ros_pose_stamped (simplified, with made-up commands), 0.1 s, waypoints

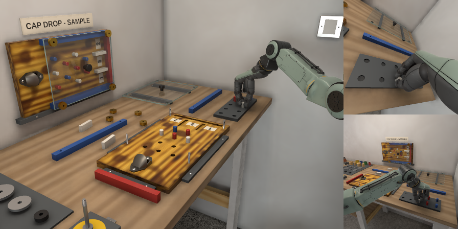R 604 29 36, 0 0 -100, 97 24 0, 5, tips 19 42 149, 31 65 151, 8 67 151, -14 49 79. Base. Camera -375 684 455, 87 -30 -39, -32 -95 0
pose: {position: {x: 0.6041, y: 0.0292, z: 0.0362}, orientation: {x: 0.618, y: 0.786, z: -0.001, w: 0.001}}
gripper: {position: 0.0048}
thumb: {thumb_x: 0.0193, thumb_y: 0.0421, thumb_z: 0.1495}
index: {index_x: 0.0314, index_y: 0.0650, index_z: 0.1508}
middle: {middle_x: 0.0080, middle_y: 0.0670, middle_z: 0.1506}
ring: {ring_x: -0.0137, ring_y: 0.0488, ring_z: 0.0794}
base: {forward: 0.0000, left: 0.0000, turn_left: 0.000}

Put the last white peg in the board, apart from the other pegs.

pose: {position: {x: 0.6047, y: 0.0291, z: 0.0366}, orientation: {x: 0.618, y: 0.786, z: -0.001, w: 0.001}}
gripper: {position: 0.0000}
thumb: {thumb_x: 0.0203, thumb_y: 0.0501, thumb_z: 0.1464}
index: {index_x: 0.0304, index_y: 0.0620, index_z: 0.1488}
middle: {middle_x: 0.0079, middle_y: 0.0660, middle_z: 0.1496}
ring: {ring_x: -0.0137, ring_y: 0.0492, ring_z: 0.0787}
base: {forward: 0.0012, left: 0.0000, turn_left: 0.001}
